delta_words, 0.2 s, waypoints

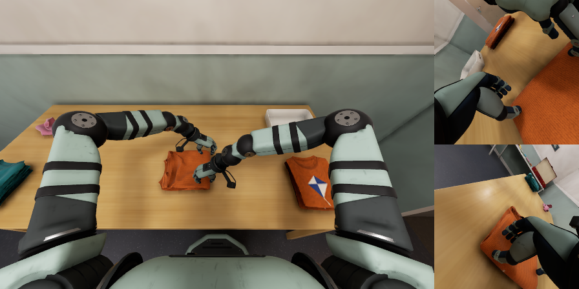R -50 576 253, -1 100 0, -100 -1 -1, 36, tips 12 15 104, 18 63 105, 3 64 105, -11 64 103. L -50 578 398, 0 100 0, -100 0 0, 36, tips 12 -15 104, 17 -63 105, 3 -64 105, -11 -64 102. Base. Head 0 52. Camera 634, 0 79 61, 100 0 0

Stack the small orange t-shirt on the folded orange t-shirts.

R down 7 tipaway 0 open 1t500500500i500500500m500500500r500500500 L down 6 tipaway 0 open 1t500500500i500499500m500499500r500500500 B500500500
